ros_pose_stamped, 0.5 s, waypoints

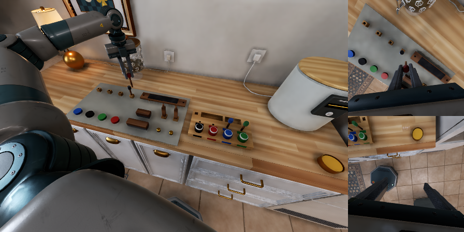R 370 -424 1226, 0 0 -100, 0 -100 0, 128. L 536 567 1109, 0 1 -100, 86 -50 0, 22. Base. Head 30 50. Camera 121 39 1504, 56 32 -77, 50 -87 0
right_pose: {position: {x: 0.3698, y: -0.4241, z: 1.2263}, orientation: {x: 1.000, y: 0.000, z: -0.001, w: 0.000}}
right_gripper: {position: 0.1280}
left_pose: {position: {x: 0.5364, y: 0.5667, z: 1.1091}, orientation: {x: -0.867, y: -0.498, z: -0.002, w: 0.003}}
left_gripper: {position: 0.0221}
base: {forward: 0.0000, left: 0.0000, turn_left: 0.000}
head: {pan: 0.523, tilt: 0.870}

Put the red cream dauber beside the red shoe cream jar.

right_pose: {position: {x: 0.3698, y: -0.4245, z: 1.2264}, orientation: {x: 1.000, y: 0.000, z: -0.001, w: 0.000}}
left_pose: {position: {x: 0.5547, y: 0.3472, z: 1.1230}, orientation: {x: -0.867, y: -0.498, z: 0.002, w: 0.000}}
left_gripper: {position: 0.0002}
